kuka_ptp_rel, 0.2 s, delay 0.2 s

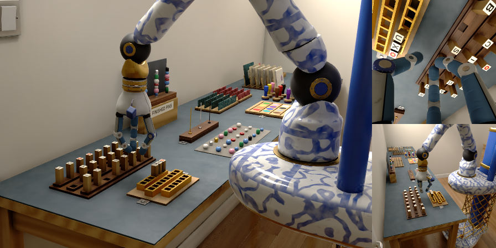R joints -25 28 -12 112 8 39 9, 474 119 84, 3 0 -100, 100 -1 3, 16, tips 0 -28 147, 8 5 147, -9 5 147. Torso joints 519. Base. Camera -155 1070 482, 43 -86 -28, -89 -46 4

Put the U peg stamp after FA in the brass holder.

PTP_REL {A1 1.60, A2 4.13, A3 0.28, A4 -6.89, A5 0.28, A6 3.60, A7 -0.77}
GRIP(16.0)
